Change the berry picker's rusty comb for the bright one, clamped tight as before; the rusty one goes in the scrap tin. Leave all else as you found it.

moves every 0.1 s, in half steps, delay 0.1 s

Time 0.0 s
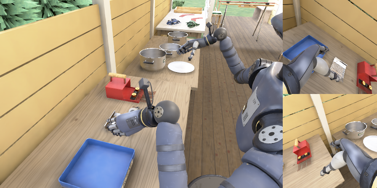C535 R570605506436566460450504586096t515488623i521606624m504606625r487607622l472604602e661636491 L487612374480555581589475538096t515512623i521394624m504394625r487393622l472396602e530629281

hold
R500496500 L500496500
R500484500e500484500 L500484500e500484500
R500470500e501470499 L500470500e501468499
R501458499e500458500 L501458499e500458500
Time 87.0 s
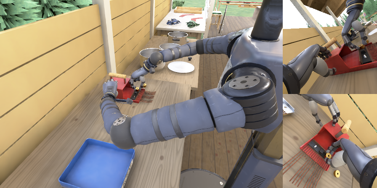C535 R497648477498600501400498493017t516531624i524562626m506564625r490540558l479540552e595593511 L465642461495569572503572431048t515485624i521422625m504422625r488421622l472419609e492600340

R496504504497424500500
R496502504499426501500r499501499l500501499
R495502506500426500500
R495502506499420499500 Lm501520495
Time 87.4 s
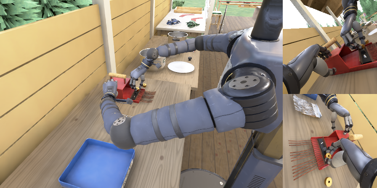C535 R497648478498600500419499441017t516531624i524562626m507564625r490541556l478541551e592590512 L465642461495569572503572431048t515485624i521422625m504422625r488421622l472419609e492600340

R494502503497416500500r500502499
R494504503497408500500
R494502503500400500500
R493502502500416500500
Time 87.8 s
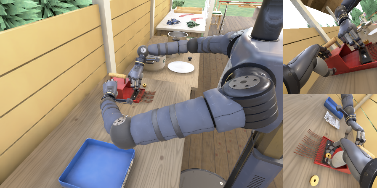C535 R497648478499600499475498403017t516531624i524562626m507564625r490543556l478541551e578592505 L465642461495569572503572431048t515485624i521422625m504422625r488421622l472419609e492600340

R493502502499440499500
R494502500499466499500
hold
hold
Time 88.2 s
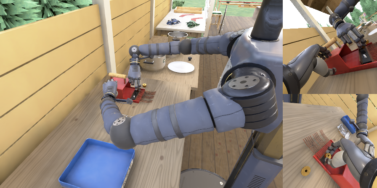C535 R497648478499600498503498400017t516531624i524562626m507564625r490543556l478541551e569592500 L465642461495569572503572431048t515485624i521422625m504422625r488421622l472419609e492600340

R494500500500502500500t498508498i499496499
R494500500500510500500t499503499i500499499m500499499
R494498500500538500500t500499500i500501500m500501500e538496524
R496494502500570500500t500498500i500502500m500502500 Li500502499
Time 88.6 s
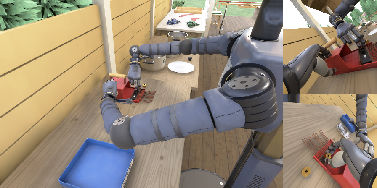C535 R497648478499600498490498400019t516530624i525563625m507565625r490543556l478541551e573591503 L465642461495569572503572431048t515485624i521422625m504422625r488421622l472419609e492600340

R497494500499590499500t500497500i500503500m500503500
R499500501499598499500t500496500i500504500m500505500
R499502501499592501500t500495500i500507500r500499502l501498502e571486530
R497502500499582501500i499506500r500498506l500498505 Li500501500
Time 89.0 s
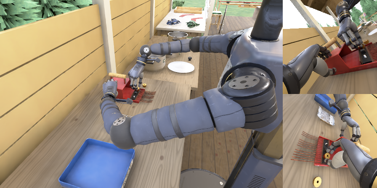C535 R497647478498600499429498430028t516526624i525567626m507569625r490543556l478541551e590590511 L465642461495569572503572431048t515485624i521422625m504422625r488421622l472419609e492600340

R497502500500576500500t499497500m500501500r500498504l500498505
R497502500499574499500r500497504e523504505 Li500501501
R497502500497572500500r500498504 Lm501520496
R496504502500574500500l501500502
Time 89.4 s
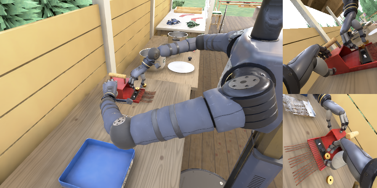C535 R497647478498600500402498478033t515523624i524571626m507570625r490539562l478539556e595590512 L465642461495569572503572431048t515485624i521422625m504422625r488421622l472419609e492600340

R496504502500582500500 Li500501500
R493502502500590500500r500501502
R494502503501598499500l500500502
R494502503501606499500
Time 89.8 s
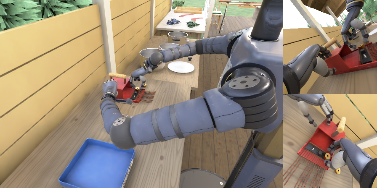C535 R497646478498600501410498543033t515523624i524571626m507570625r490540565l479539558e590597508 L465642460495569572503572431048t515485624i521422626m504421626r488421622l472419609e492600340

R494504503501608499500e420540448 Lm501520495
R494504503501606499500r500500501
R496502502501588499500
R499504501500564497500e449516458 Lm500520495
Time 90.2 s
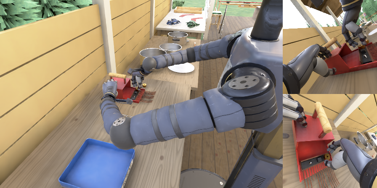C535 R497646478498600502464497593033t515523624i524571626m507570625r490540566l478539559e575605496 L465642460495569572504572431048t515485624i521422626m505421625r488421622l472419609e492600340

R499504501500536497500
hold
hold
hold
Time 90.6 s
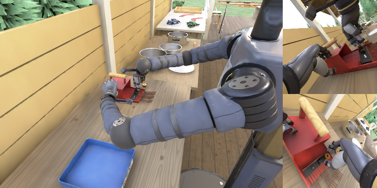C535 R497646478499600502480498598033t515523624i524571626m507570625r490540566l478539559e571606493 L465642461495569572503572431048t515485624i521422626m504422625r488421622l472419609e492600340

R497510503t500502500i500497500m500498500
R497516503501496499500t500504500i500495500m500496500
R497512503500494500500t500504500i500495500
Rt500504500i500494500m500496500 Lm501520494
R496504502499496499500t500504500m500496500
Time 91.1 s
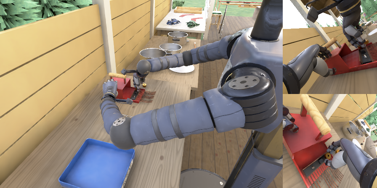C535 R497648478499600503477497597025t515526624i524566626m507567625r490540566l478539559e572607494 L465642460495569572503572431048t515485624i521422626m504421625r488421622l472419609e492600340

R497504500499494499500
R497502503500496500500t500501500m500501500
R497502503500490500500t500505499i500497499m500499500r500500498l500500499
R497502503500462500500t501509497i499495498m499497498r500500497l501500497
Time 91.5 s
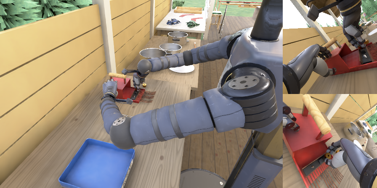C535 R497648478499600502473498596022t515528624i524564626m507565625r490540566l478539559e573606495 L465642461495569572503572431048t515485624i521422625m504422625r488421622l472419609e492600340

R497502503500430500500t501510497i499494498m499496498e550474546 Li500500499
R499502501500410500500t500511497i499493498m500495498r500500497l501501497 Lm500520495
R499502501499400499500r500500497l501501497
R497502503499394499500m500497500r500500497 Li500501500
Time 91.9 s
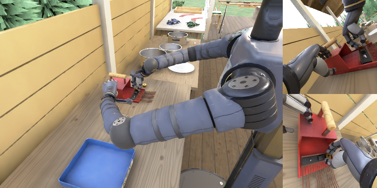C535 R497648478499600502427498568019t516529624i524563625m506563624r490540562l479539556e586600505 L465642461495569572503572431048t515485624i521422625m504422625r488421622l472419609e492600340

R497502503499396501500r500500497l500500498e561452540
R499502501499406501500e540444534 Li500501501
R497502503497418500500r500501497l500500498
R496502504497424500500
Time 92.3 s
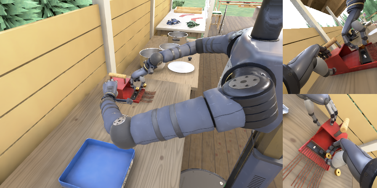C535 R497648477498600501400498501018t516530624i524562625m506563625r491540559l479540553e594590512 L465642461495569572503572431048t515485624i521422625m503422625r488421622l472419609e492600340

R496502504499428501500
R496502504500430500500t499510498m500496499r499501499l500501499
R496502504500428500500
R496502504499424499500
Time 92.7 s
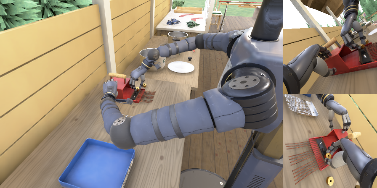C535 R497648478498600500414498449018t516530624i524562625m506563625r490541557l479540552e592588512 L465642461495569572503572431048t515485624i521422626m503422625r488421622l472419609e492600340

R494502503499420499500t498510497r500501499l500501499 Lm502520495
R494502503499412499500
R494502503499402499500
R496502502499412499500
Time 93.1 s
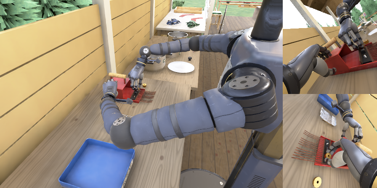C535 R497648478499600499461498408018t516530624i524562625m506563625r490542556l478542551e578591506 L465642461495569572503572431048t515485624i521422626m504422625r488421622l472419609e492600340

R494502500500434500500e435490467
R494502500500460500500 Lm500520496
R496500502499482499500
Rt497510497m501497498r500501499
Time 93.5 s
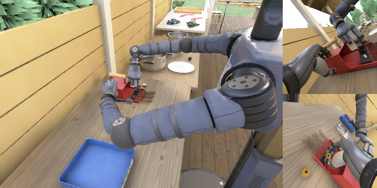C535 R497648478499600497503497400018t516530624i524562625m506563625r490542556l478542551e569589501 L465642461495569572504572431048t515485624i521422626m504422625r488421622l472419609e492600340

hold
Rt497509497
R494502500501502499500t499504499i499497500m500498500
R494500500501504499500t501500500i500501500m499500500r500499500 Li500501499
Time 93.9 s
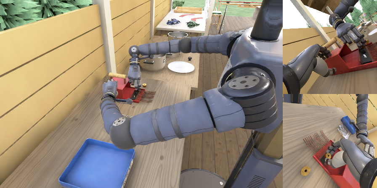C535 R497648478499600497504497400018t515530624i524562625m506563625r490543556l478542551e569589501 L465642461495569572503572431048t515485624i521422626m504422625r488421622l472419609e492600340

R496498502500526500500t501499500i500502500m499501500
R496496502500558500500t501498500i500503500m500503500
R500498503500584500500t500497500i500504500m500505501
R500498503500596500500t500495500i500506500m500506501r500500503l500499502e587490542
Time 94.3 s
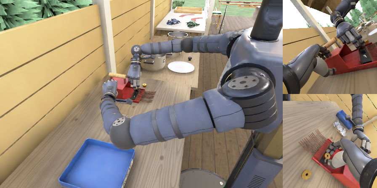C535 R497647478499600499473498404023t516527624i524565626m506565625r490542556l478542551e580590507 L465642460495569572503572431048t515485624i521422625m504421625r488421622l472419609e492600340

R499500501499594499500m500505500r500499503l501498505 Lm500520495
R497502500499582501500r500499507l500499504 Li500501501
R497504500500572500500 Lm501520495
R499502501499568499500i500501500r500500503l500500502
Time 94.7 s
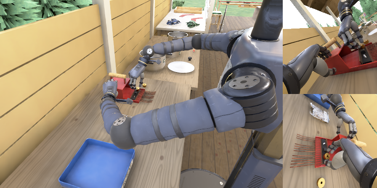C535 R497647478498600500420498441033t515523624i524570625m506571625r490541561l478540555e592586513 L465642460495569572503572431048t515485624i521422625m504421625r488421622l472419609e492600340

R497502500497568500500r500500502
R497504500500570500500r500500502
R496504502500572500500l500500502
R494502503500580500500r500500502
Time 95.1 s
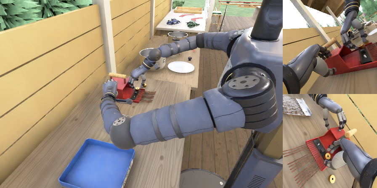C535 R497647477498600500401498488034t515522624i524571626m506571625r490541564l478540557e594588513 L465642461495569572503572431048t515485624i521422626m504421625r488421622l472419609e492600340

R494502503500588500500 Li499501500
R494502503500598500500l501500501
R494504503500604500500
R494504503501608499500
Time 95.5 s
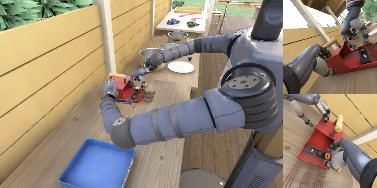C535 R497646478498600501416498554034t515522624i524571626m506571625r490541566l479540558e585597507 L465642461495569572503572431048t515485624i520422626m504421625r488421622l472419609e492600340

R496504502501606499500l500499501e416536441
R497504500500586497500 Li500502499
R497502503500560497500 Li501502499
R497504503501532496500
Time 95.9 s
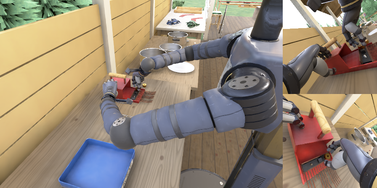C535 R497646478499600502471498596034t515522624i524571626m506571625r490541566l479539559e572603496 L465642460495569572503572431048t515485624i520422625m504421625r488421622l472419609e492600340

hold
Li500501500
R499502501500500500500
Li500501501
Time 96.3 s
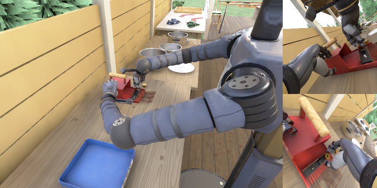C535 R497646478500600503480497598034t515522624i524571626m506571625r490541566l479539559e570603495 L465642461495569572503572431048t515485624i521422625m504422625r488421622l472419609e492600340

hold
R497504503t500503500i500496500m500497500
R497510503499498499500t500505500i500494500m500495500 Li500501500
R497514503499496499500 Lm500520494
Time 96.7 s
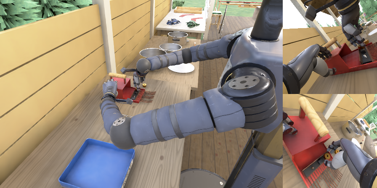C535 R497647478500600502479498598028t515525624i524568626m506568625r490541566l479539559e570603495 L465642461495569572503572431048t515485624i521422626m504421625r488421622l472419609e492600340

R497512503500496500500t500504500i500495500m500495500
R496506502500496500500t500504500m500496500
R496502502500494500500
Ri499498499m500499499
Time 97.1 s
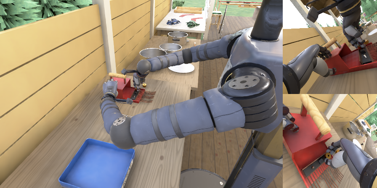C535 R497648478500600503475497597020t515529624i524564626m506564625r490541566l479539559e571604495 L465642461495569572503572431048t515485624i521422626m503422625r488421622l472419609e492600340

R496502502500496500500t500506499i499496499m500498499r500500498l500501498 Lm501519495
R496502502500492500500t500510497i499494498m500496498r500500497l501500497
R499502501500464500500t500508498i499496499l501501497 Li500500499
R497502503499432499500i499495499m500495499r500500497l501501498e548474545
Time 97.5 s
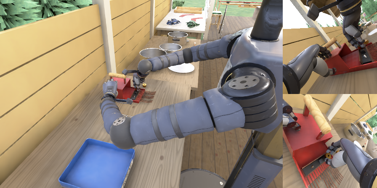C535 R497648478499600503463497593018t516530624i524562625m506564625r490540563l479539557e574603498 L465642461495569572503572431048t515485624i521422625m504422625r488421622l472419609e492600341

R497502503499412499500r500500497l500500498
R499502501500400500500t500508498l500500498 Li500501500
R499502501500396500500t500510497r500500497l500500498e574458547
R499504501497396500500t499511497i500495499m500495498l500501498 Lm501520496
